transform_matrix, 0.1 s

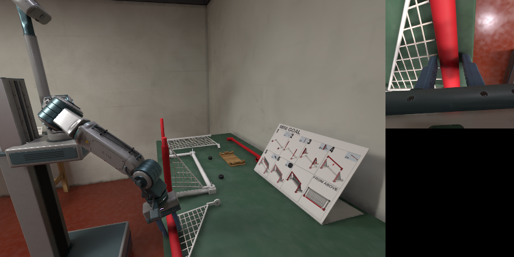R 555 -485 24, 26 2 -97, -97 -5 -26, 39. Base. Camera 552 -981 492, 18 95 -24, 98 -20 -4
matrix: 0.054 -0.965 0.255 0.555 -0.999 -0.051 0.016 -0.485 -0.002 -0.256 -0.967 0.024; gripper: 0.039
base: 0.000 0.000 0.000

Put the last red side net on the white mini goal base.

matrix: 0.053 -0.965 0.256 0.556 -0.999 -0.051 0.013 -0.485 0.000 -0.257 -0.966 0.019
